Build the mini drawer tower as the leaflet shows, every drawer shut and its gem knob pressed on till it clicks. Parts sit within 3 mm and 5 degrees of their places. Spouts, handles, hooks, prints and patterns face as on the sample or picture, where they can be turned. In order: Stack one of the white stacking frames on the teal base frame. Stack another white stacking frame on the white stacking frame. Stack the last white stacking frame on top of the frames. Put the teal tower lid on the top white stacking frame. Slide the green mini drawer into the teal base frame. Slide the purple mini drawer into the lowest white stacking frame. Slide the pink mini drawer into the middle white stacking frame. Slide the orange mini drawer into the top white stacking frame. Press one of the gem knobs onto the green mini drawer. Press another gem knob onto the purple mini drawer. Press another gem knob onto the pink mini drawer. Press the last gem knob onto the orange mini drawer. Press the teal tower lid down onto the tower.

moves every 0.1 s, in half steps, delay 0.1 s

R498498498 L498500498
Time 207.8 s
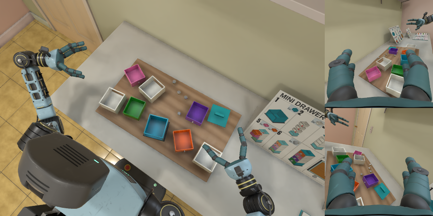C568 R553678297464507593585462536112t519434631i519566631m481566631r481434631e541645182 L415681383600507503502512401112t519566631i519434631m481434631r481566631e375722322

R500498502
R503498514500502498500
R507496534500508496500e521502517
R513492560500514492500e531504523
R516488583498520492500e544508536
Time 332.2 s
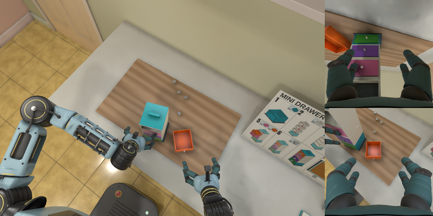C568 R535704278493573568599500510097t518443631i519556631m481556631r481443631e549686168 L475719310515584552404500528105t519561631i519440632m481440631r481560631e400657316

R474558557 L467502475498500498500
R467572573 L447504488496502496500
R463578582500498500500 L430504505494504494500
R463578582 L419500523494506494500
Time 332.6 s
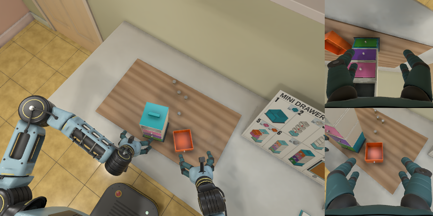C568 R532714287493573568599500510097t518443631i519556631m481556631r481443631e547696177 L471719306516585551404501528105t519561631i519440632m481440631r481560631e397657316

R465572574 L418492540494504496500
R472558557 L420482555
R482542541 L425474567t500494500i500505500m500505500r500495500e385490483
R491524522 L427468575500498502500t500488500i500511500m500511500r500489500
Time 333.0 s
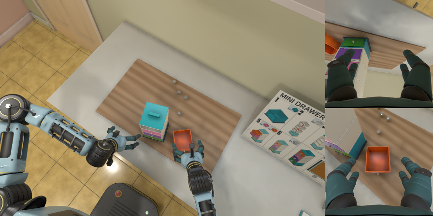C568 R526727300492573568599500511097t518443631i519556631m481556631r481443631e542706190 L457718312520586547405505531105t519561631i519440632m481440631r481560631e377658317

L429464577502496504500t500488500m500511500r500489500
R498502500 L429460577504496504500t500490500i500510499m500511499r500490499
L429456573506496504500t500495500i500503499m500504499r500497499
L433456563506496504500t500497500i500503500m500504500r500496500
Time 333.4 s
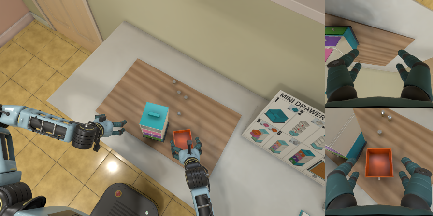C568 R525730303492573568599500511097t518443631i519556631m481556631r481443631e540708192 L444712326518586548405504530081t519548631i519450632m481451631r481549631e359656312

L438460551506496504500t500498500i500502500m500503500r500497500
L449468536504496504500t500493500i500510500m500511500r500489500
L463476524504498504500t500497500i500503500m500504500r500496500
L478486511t500502500m500499500r500501500
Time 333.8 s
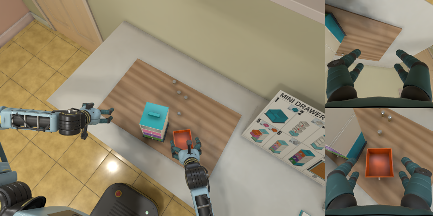C568 R524730303492573568599500511097t518443631i519556631m481556631r481443631e540708192 L433705336516585550404501528072t519543631i519455631m481457631r481544631e347657306

Lt500504500
Li500498500
Lm500498500
hold
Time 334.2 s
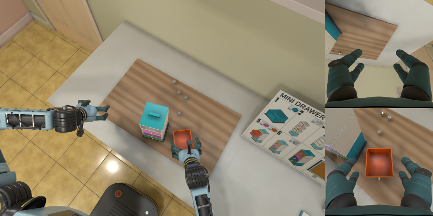C568 R524730303492573568599500511097t518443631i519556631m481556631r481443631e540708192 L430704337515585551404500528073t519545631i519456631m481456631r481544631e345657304

hold
hold
R500498498
R502496498 L502500498
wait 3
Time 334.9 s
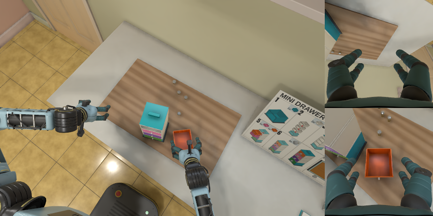C568 R525730303492573568599500511097t518443631i519556631m481556631r481443631e540708192 L430704337515584551404500528073t519545631i519455631m481456631r481545631e346657305

R498516498
R500536498
R500556498
R500564498
R500558498
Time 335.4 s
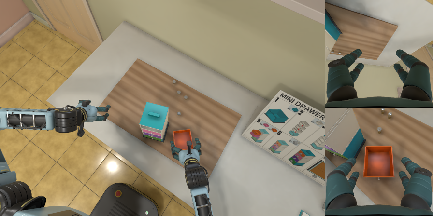C568 R525735303492573568599500511097t518443631i519556631m481556631r481443631e539709191 L430704337515585551404500528073t519545631i519455631m481456631r481545631e346657305

R500544496t500507500i500494500m500494500r500506500
R500524496t500502501i500497501m500497501r500502501
R498512498t500507501i500489501m500489501r500511501
Rt500505500i500495500m500495500r500504500
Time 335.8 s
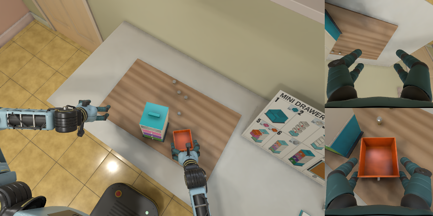C568 R525743303492573568599500511090t518447631i519553631m481553631r481446631e537712190 L430704337515585551404500528073t519545631i519455631m481456631r481545631e346657305

Rt500503499
R500498498i500502499m500502499r500497499
Rt500504501i500491501m500491501r500508501
Rt500512501i500481500m500481500r500518500
Rt500518500i500473498m500473498r500527499
hold
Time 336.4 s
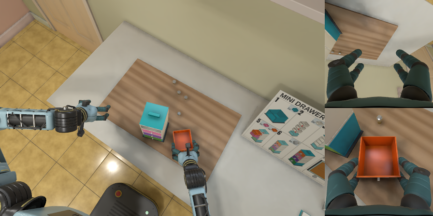C568 R525744303492573568599500511080t518452631i519547632m481547632r481451632e537712190 L430704337515585551404500528073t519545631i519455631m481456631r481545631e346657305

R500496498
R500482498
R498464494
R495448484498500500500
R489438470494502500500
